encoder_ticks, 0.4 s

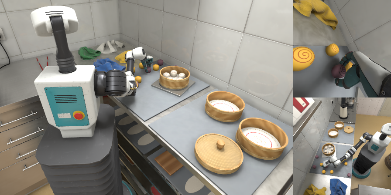R joints 49 8 64 -17 -71 10, 673 -378 45, 6 -27 -96, 94 -31 14, 50, tips 15 14 125, 24 78 125, 7 78 126, -10 41 60, -22 41 54. Torso joints 378. Base. Camera -733 -269 759, 81 -6 -58, -7 -100 1
2608,2136,2780,1852,1241,2162,50,15,14,125,24,78,125,7,78,126,-10,41,60,-22,41,54,378,0,0,2048

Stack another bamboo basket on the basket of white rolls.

2627,2137,2793,1856,1211,2149,54,15,12,125,24,81,125,6,81,126,-10,41,63,-22,40,58,378,0,0,2048
